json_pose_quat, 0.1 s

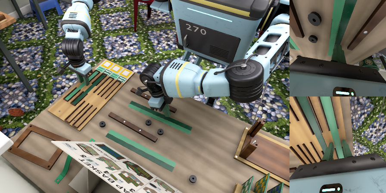R 457 -446 21, 0 0 -100, 1 -100 0, 28. L 412 -4 34, -2 39 -92, -100 -7 0, 0. Base. Camera 881 183 758, -53 -34 -78, -54 84 0
{"right": {"position": [0.457, -0.446, 0.021], "rotation": [0.001, 1.000, 0.003, -0.001], "gripper": 0.028}, "left": {"position": [0.412, -0.004, 0.034], "rotation": [0.137, -0.717, 0.668, 0.144], "gripper": 0.000}, "base": [0.000, 0.000, 0.000]}

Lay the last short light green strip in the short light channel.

{"right": {"position": [0.457, -0.445, 0.021], "rotation": [0.001, 1.000, 0.003, 0.000], "gripper": 0.033}, "left": {"position": [0.412, -0.005, 0.032], "rotation": [0.136, -0.717, 0.668, 0.143]}}
